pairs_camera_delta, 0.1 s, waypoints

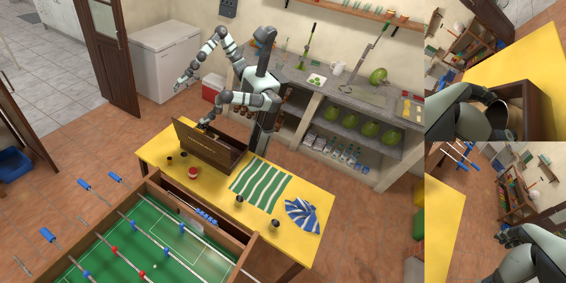R -219 -376 1700, -8 70 71, -92 21 -31, 81, tips 13 -10 103, 18 89 104, 3 90 105, -11 90 102. L -71 -106 1785, -8 71 70, 98 -6 18, 43, tips 14 -13 104, 20 -67 105, 5 -69 105, -8 -36 46. Base. Camera 1281, 8 -70 -71

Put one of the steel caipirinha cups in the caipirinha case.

R: position x=+0 y=+0 z=+0 rotation rx=+0.0 ry=-0.1 rz=+0.1 | L: position x=+0 y=+2 z=+2 rotation rx=+0.1 ry=+0.3 rz=-0.3 grip=-14 thumb thumb_x=+1 thumb_y=-26 thumb_z=-7 index index_x=-1 index_y=+14 index_z=-2 middle middle_x=+0 middle_y=+13 middle_z=-3 ring ring_x=+0 ring_y=+0 ring_z=+0 | base forward=+0 left=+0 turn_left=+0.0
